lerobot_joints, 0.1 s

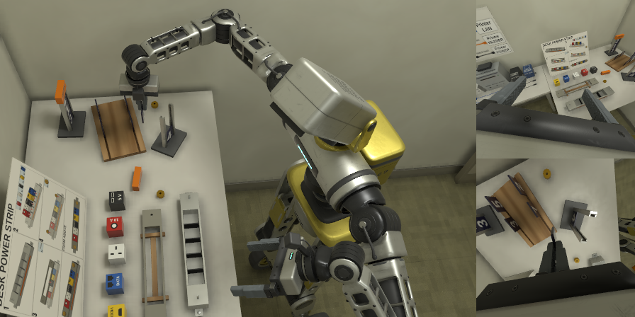R joints 55 81 -55 95 84 -91 125, 396 -474 209, 0 -1 -100, -92 39 -1, 4. L joints 40 72 7 142 -90 78 10, 367 216 473, 74 -45 -50, -63 -72 -30, 110. Torso joints 487. Base. Camera 584 533 1450, -26 -48 -83, -92 39 6
{"right_j1.pos": 55.4, "right_j2.pos": 80.8, "right_j3.pos": -55.0, "right_j4.pos": 94.7, "right_j5.pos": 84.2, "right_j6.pos": -91.1, "right_j7.pos": 125.2, "right_grip.pos": 4, "left_j1.pos": 40.4, "left_j2.pos": 72.1, "left_j3.pos": 6.9, "left_j4.pos": 142.1, "left_j5.pos": -90.1, "left_j6.pos": 78.2, "left_j7.pos": 9.7, "left_grip.pos": 100, "t1.pos": 486.8, "forward.pos": 0.0, "left.pos": 0.0, "turn_left.pos": 0.0}

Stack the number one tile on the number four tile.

{"right_j1.pos": 55.7, "right_j2.pos": 85.0, "right_j3.pos": -53.6, "right_j4.pos": 99.8, "right_j5.pos": 87.3, "right_j6.pos": -93.0, "right_j7.pos": 135.3, "right_grip.pos": 0, "left_j1.pos": 40.5, "left_j2.pos": 72.1, "left_j3.pos": 6.9, "left_j4.pos": 142.0, "left_j5.pos": -90.1, "left_j6.pos": 78.2, "left_j7.pos": 9.8, "left_grip.pos": 100, "t1.pos": 486.8, "forward.pos": 0.0, "left.pos": 0.0, "turn_left.pos": 0.0}
